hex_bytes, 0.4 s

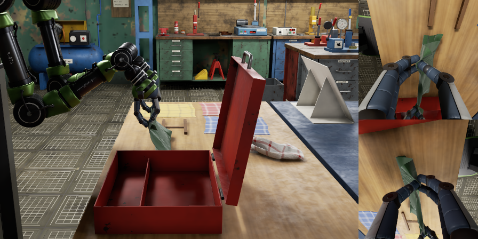R -112 410 1449, 8 100 0, -100 8 2, 0, tips 0 -5 146, 12 7 148, -12 6 146. L -117 409 1645, 8 100 0, 100 -8 -2, 0, tips 0 6 146, 12 -5 148, -12 -5 147. Base. Camera 545, 0 27 96, 100 0 0

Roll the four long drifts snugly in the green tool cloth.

8069519558897F5803FFF8008008008008008008008008007FD6BC94078E7F27FBFFF800800800800800800800800800800800800
